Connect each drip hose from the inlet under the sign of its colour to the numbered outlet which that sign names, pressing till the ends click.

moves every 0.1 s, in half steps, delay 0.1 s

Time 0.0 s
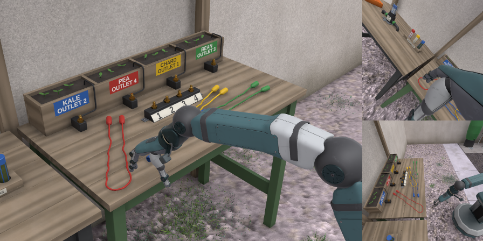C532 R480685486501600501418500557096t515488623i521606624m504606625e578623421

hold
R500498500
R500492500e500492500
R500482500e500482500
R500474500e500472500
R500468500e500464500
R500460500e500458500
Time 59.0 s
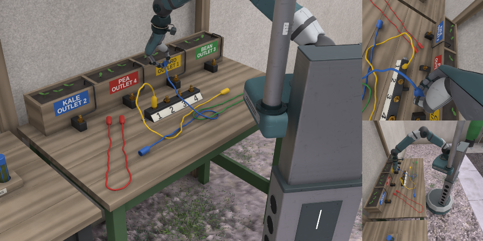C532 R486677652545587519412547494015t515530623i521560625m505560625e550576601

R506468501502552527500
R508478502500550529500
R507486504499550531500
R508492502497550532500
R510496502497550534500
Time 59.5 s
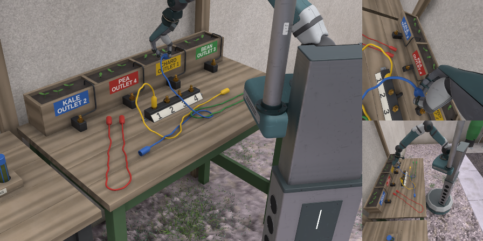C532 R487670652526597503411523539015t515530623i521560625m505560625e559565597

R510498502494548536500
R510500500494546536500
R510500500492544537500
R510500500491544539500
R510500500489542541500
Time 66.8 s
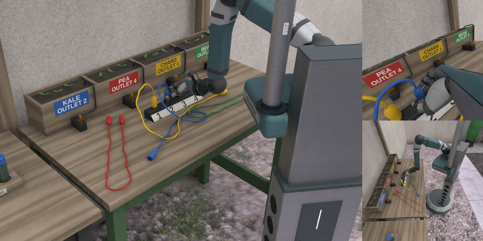C532 R490710645415552496500509600032t516523624i522571625m503570625e544595612

R531476501498504500500
R542452505502504498500t500501500
R545428512505504495500t500499500
R540408521508502490500i500501500
R536394530511500486500m500501500
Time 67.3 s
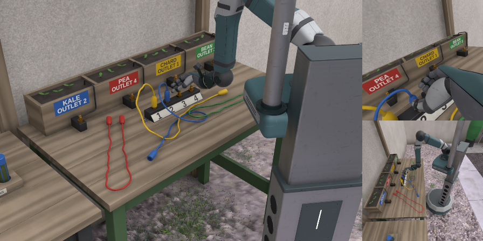C532 R498700646416554499504508600031t515524624i521570625m504570625e550585611

R542404544515500479500t500499500i500502500
R555428559519498471500
R558460564519498469500t500499500m500502500
R552486561519496471500t500499500
R539502545513496476500m500501500
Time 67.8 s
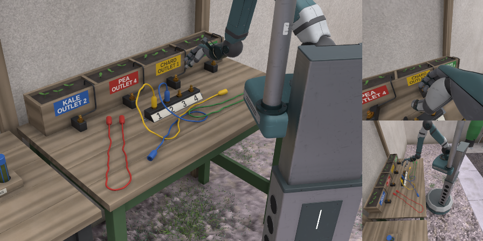C532 R511680659429570507503493600034t515522624i521572625m504571625e568565605

R525512528510496484500
R513512515506498491500
hold
R502502502500500498500
R502500500
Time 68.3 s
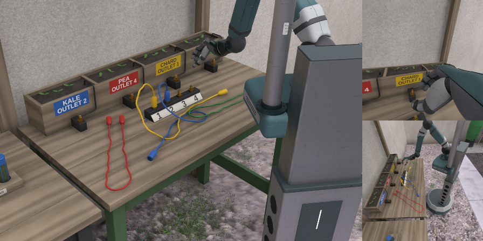C532 R517682666438578511498485599035t515522624i521572625m504573625e571565608

hold
B495500500
B483500500
B471500498
B468500493
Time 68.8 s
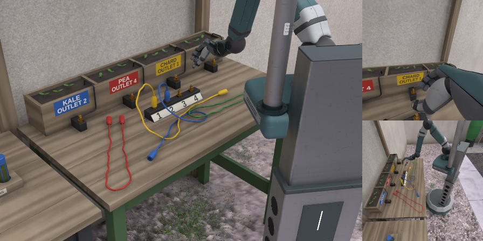C532 R516682663438578510497485599035t515522624i521572625m504573625e571565604

B477501492
hold
hold
hold
hold
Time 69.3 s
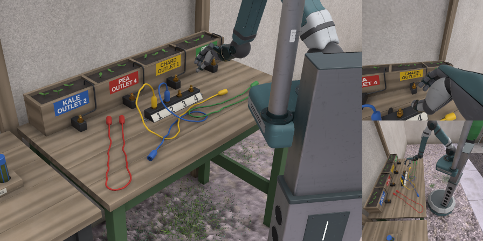C532 R520682655439578512499485599035t515522624i521572625m504573625e573565596

hold
hold
hold
hold
hold
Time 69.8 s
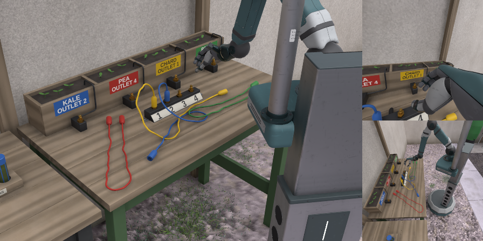C532 R519682654439578511498485599035t515522624i521572625m504573625e573565596

hold
R519508508504498493500 B500500500
R539514517508496483500
R562522526512494474500
R577530533514492466500
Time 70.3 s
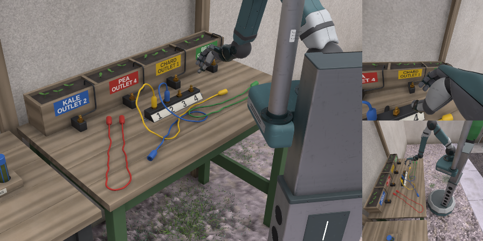C532 R523684656443581513496482598035t515522624i521572625m504573625e574565597

R590534540515492460500
R597536544514490456500
R599538542514488456500
R601538543512488455500
R601538544510488455500
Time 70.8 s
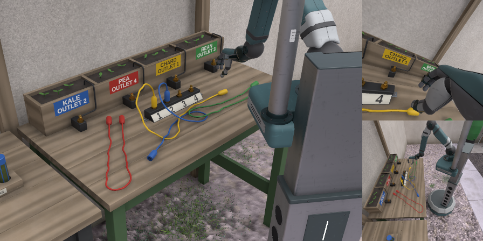C532 R547693666474594521479474594035t515522624i521572625m504573625e582568604

R601538544507486457500
R601540544505486456500
R601540544504484456500
R599540542501484457500
R596538539500484461500
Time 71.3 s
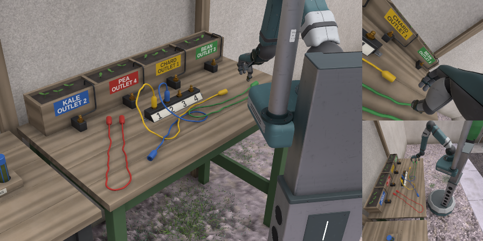C532 R575704678510596526457481588035t515522624i521572625m504573625e591574614

R583532534499486465500
R567524529500488473500
R549518521500490480500
R532512513499494487500
R517504506499498494500
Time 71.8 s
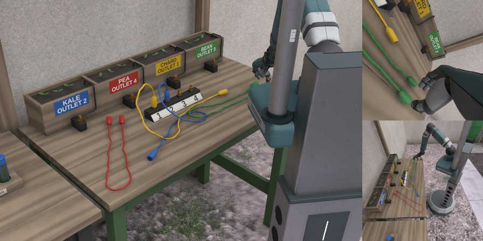C532 R595712686534590528443496582035t515522624i521572625m504573625e599581620

hold
R502500500
hold
hold
hold
R495510493500498498500
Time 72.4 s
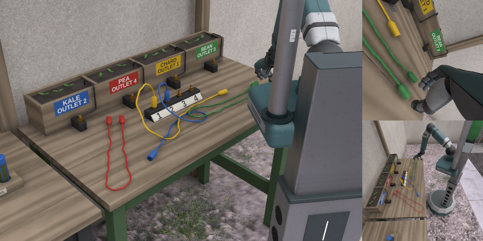C532 R597713687536589528442498581035t515522624i521572625m504573625e601582621

R488522487500494498500
R487534485503494497500
R488538487502494498500
R492536490
R497530497
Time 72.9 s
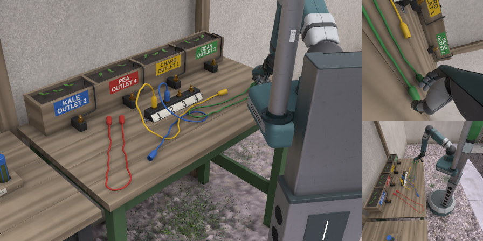C532 R595720684536588531439498579035t515522624i521572625m504573625e599587623

R500522500
R500514500
hold
Ri500501500
Rt500505500i500496500m500495500
hold
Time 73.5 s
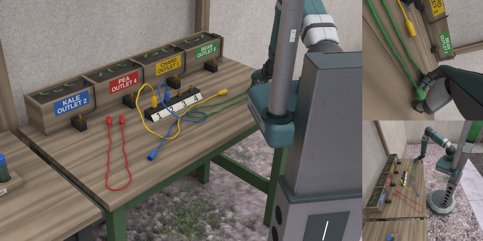C532 R594724684536588531439497579035t515522624i521571625m504573625e598591626

Rt500505500m500495500
Rt500504500i500495500m500495500
Rt500504500i500495500m500495500
Rt500504500i500495500m500495500
Rt500504500i500494500m500495500
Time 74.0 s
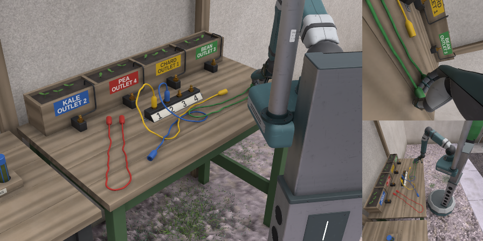C532 R594724684536588531439497579023t515528624i521568626m504565625e598591626

Rt500499500i500494500m499500500
Ri500493500m500501500
Rt500508498i500494498m500497499
Rt502526491i500484494m501490497
Rt505540481i499475488m501485494
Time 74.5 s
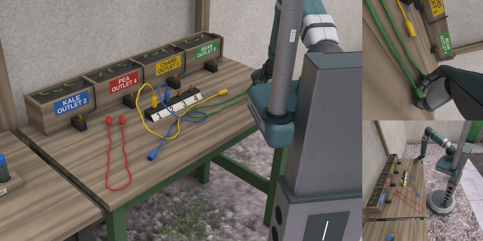C532 R594723684536588531439497579019t515528625i521563626m504563625e598591626

Rt506543478i499472487m501485493
Ri497473487
Rt506542478m499484493
hold
Rm500485493
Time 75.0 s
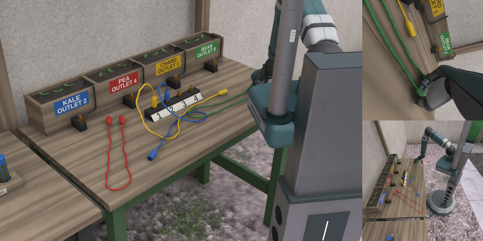C532 R594724684536588531439497579015t515531624i521561625m505562625e598591626

hold
hold
R493484494500498500500
R484460488
R468432485500500508500t506538481i500476489m501487494
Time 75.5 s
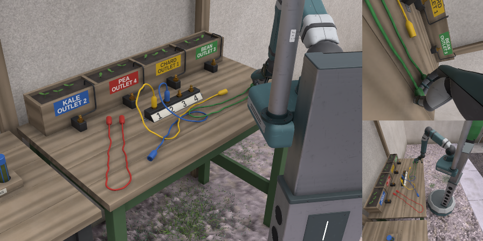C532 R594723684536588531438498578015t515531624i520562625m504561625e598590625

R453414480501506516500t504531486i500480492m501490495
R441404479503512525500t504533485i501479491m501490495
R432398481501516533500t503536482i502475489m501489495
R426400482500518539500t504540479i500473487m501487494
R420402481499520543500t504542478i497472487m501486494
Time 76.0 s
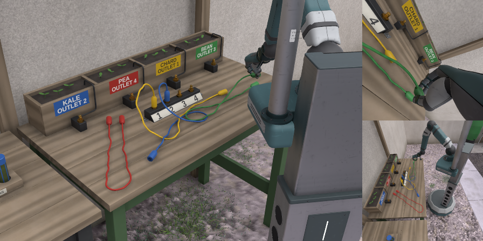C532 R580700679522593530445486582015t517531624i522562625m504561625e594571612

R411418477496520546500i496473487m501485493
R401436474495520552500
R395462475492520554500
R391482474490518557500
R389494472490518557500
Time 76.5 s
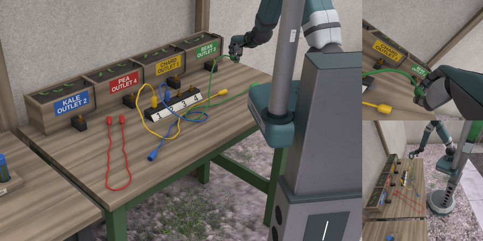C532 R555681673485595526472471591015t516532624i521562625m505561625e588560597

R389500472487516559500
R389504472483514558500
R393508473480514555500
R399516474478512555500
R407528476478512553500
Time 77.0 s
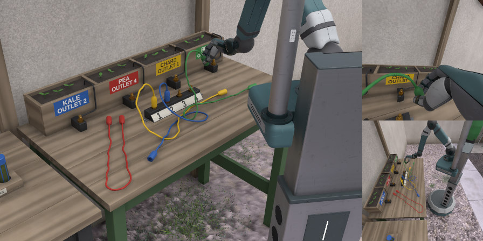C532 R525680666442579519501477597015t516532624i521562625m505561625e576566599

R429542480480512547500t505540479i499473488
R454554488484510537500i499474488
R473550492488508528500i499473488
R485538495490506518500t503534485i500477491m500488495
R493522496t503530487i500480492m500489495
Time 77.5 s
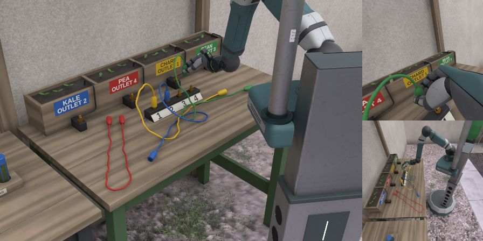C532 R507690661418555515516497599015t516532624i520562625m505561625e563581605

Ri498480492
hold
hold
R500500500500500502500
hold
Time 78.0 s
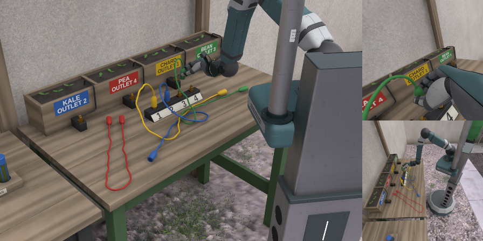C532 R506693661416552515517500599015t516531624i522562625m504562625e561583606

R500500500500500500500
R502498500
hold
hold
R493512492500498502500
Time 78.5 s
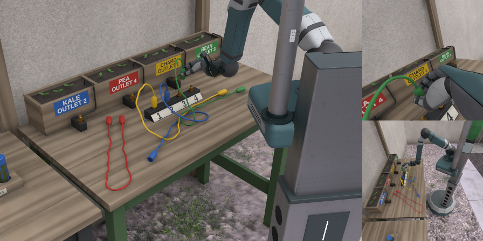C532 R506693661416552515517500598015t516531624i522562625m504562625e561583606

R487524485
R487532483500496502500
R489534483
R494530489500498502500
R497524495
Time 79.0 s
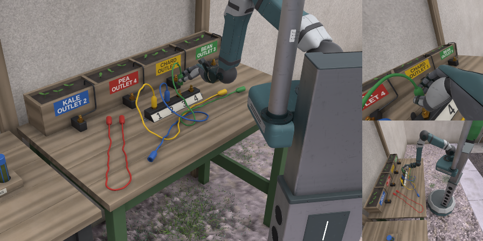C532 R503699657415551513515500599015t516531624i522562625m504562625e558589607

R498518498
R500516500
R502514500t505531487
R502514500
R500514500
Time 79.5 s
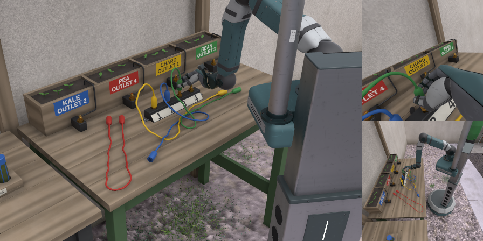C532 R503704657414550513515500599015t516531624i522562625m504562625e556594609

R500512500
R500508500
hold
hold
R501510494498500502500t503531487
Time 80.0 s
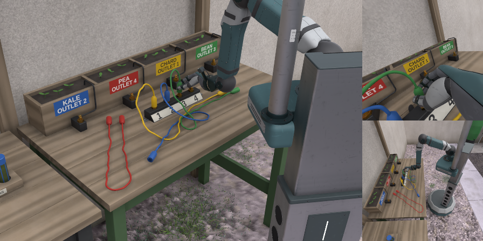C532 R503707657414550513515500599015t517531624i522562625m504561625e555596609

R500520490494500501500t503533485i498478491
R499526487492500500500t504536482i498476489m500487494
R497530485492500500500t505539480i497473487m500484493
R498528483492500500500t506540478i495472486m500482492
R498534481490500498500t504540479i493473487m500483493
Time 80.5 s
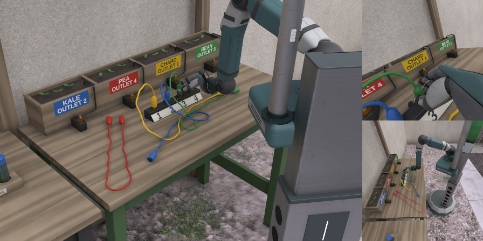C532 R503709656413549512516504599015t517533624i527562625m504564625e554598610

R497542477488500497500
R495542474488500497500
R498540473
R498536479
R500528490t502534480i496466485m501478492
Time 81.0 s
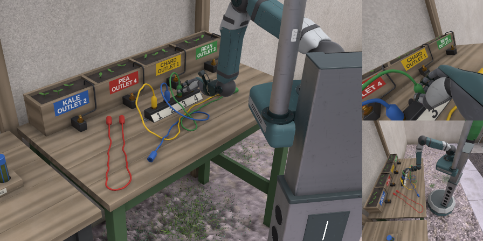C532 R502711655413547511516507598015t519538623i523568626m504568626e554600610

R500520498489502495500
R501512504490504498500
R503504507
R501504504
R502506502t503538479i496471486m500482493
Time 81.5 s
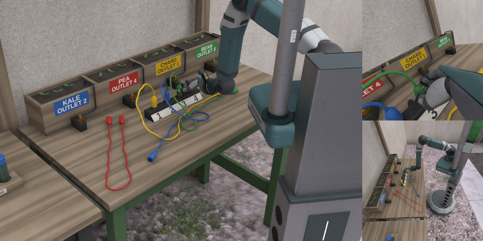C532 R503711656413549511518509598015t518534623i524564626m505565626e555599610

hold
hold
R500502502500500500500 B500500500
hold
hold
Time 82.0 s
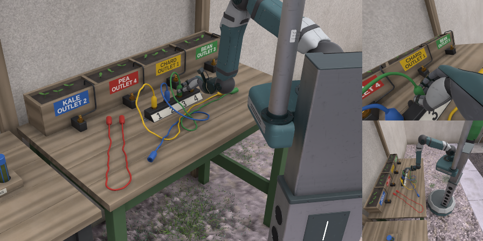C532 R502710656413549511518509598015t516534623i521564626m503564626e555598610

hold
R500500500500500500500
hold
Rt506540478i499471487
hold
Rt505538480i499472488m502484493
Rt502520493i499486496m501492498
Rt499500500i499500500m499500500
Rt500498500i499502500m499502500
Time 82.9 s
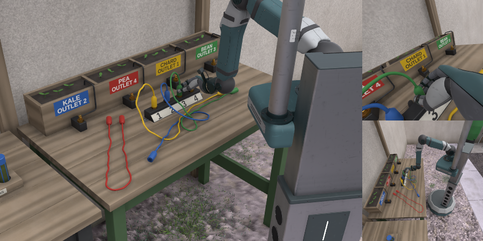C532 R503710656414549511517509598016t516533623i522564626m504565626e555598610

Rt500496499i499504499m500504499
Rt500493500i500506499m501506499
Rt499492500i500506499m501506499
Rt499495501i500502500m501502500
Rm500499500
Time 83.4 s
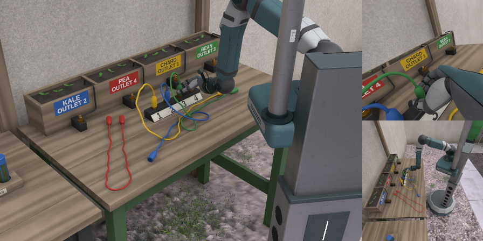C532 R502710656413549511517509598031t515525623i521571625m504571625e555598610

R513492499498502500500
R531480497498504500500i500499500m500499500
R536450494500504498500
R526420491503500495500
R512396492506494489500
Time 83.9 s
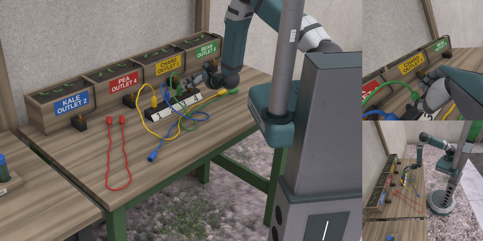C532 R508703655414550513520509598031t515524624i521570625m504570625e558592609

R499382494509490486500
R487374493510488484500
R480374489510484482500
R467390485514478474500
R450412477519470467500t500499500m500501500
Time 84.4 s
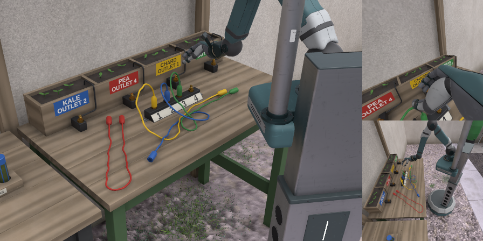C532 R507671653422562509509497600031t515524624i521570625m504570625e570565593

R437438472524464464500
R431462469524460464500i500501500
R430480466524460466500
R430490466524460466500
R430496464525460469500
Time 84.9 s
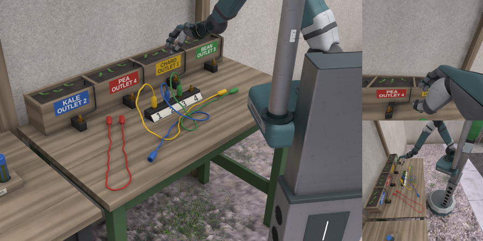C532 R491660645444583501471479593032t515523624i521571625m504571625e573556581

R430498464527458469500t500499500m500501500
R430498462527458469500
R430498462527458471500i500501500
R430498462526458473500
R430500462526458473500
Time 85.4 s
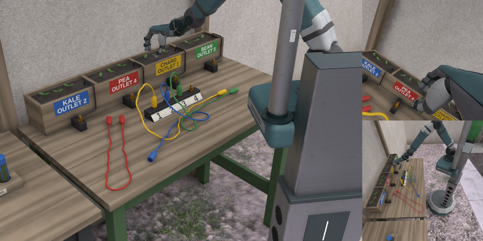C532 R473660636469595507432473568034t515522624i521571625m504572625e566559578

R432500463528458473500
R433504461528456475500
R433512461530456476500
R435526461530456476500t500499500i500501500m500501500
R442552465527458479500
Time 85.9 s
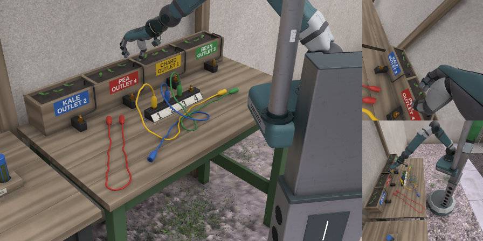C532 R456662627487596524406480527034t515522624i521572625m504572625e556565577

R449582470525462481500
R464606478521470486500
R479618485514480491500
R488622489510486494500
R492620492510488494500
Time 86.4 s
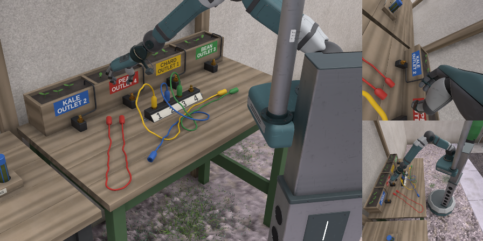C532 R446687622492592539400492497036t515521624i521573625m504572625e542581578

R493606494509488496500
R495588495507490495500
R497566495505492497500
R497544495504496499500
R498524498502498500500
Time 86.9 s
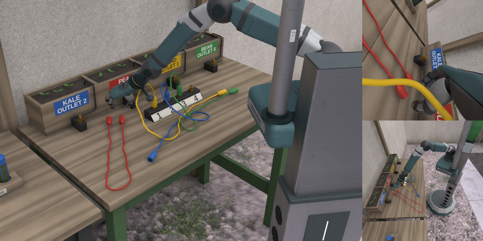C532 R444711621492589544401498488036t515521624i521573625m504572625e533598581

hold
hold
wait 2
R504510493498500500500
R509520486
R510530482498500500500
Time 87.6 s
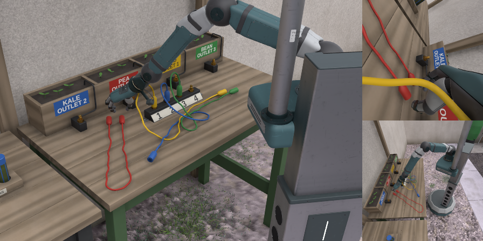C532 R445714621492589544401497488036t515521624i521573625m504572625e532601581

R510536484496500499500
R506536491
R503530497
R500520498500500500500
R500512500
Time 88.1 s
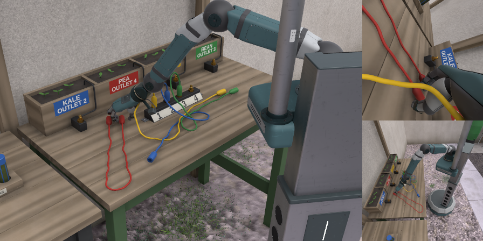C532 R446722617493590543401498488036t515521624i521573625m504572625e531606580

hold
hold
Rt500505500i500495500m500495500
hold
Rm500495500
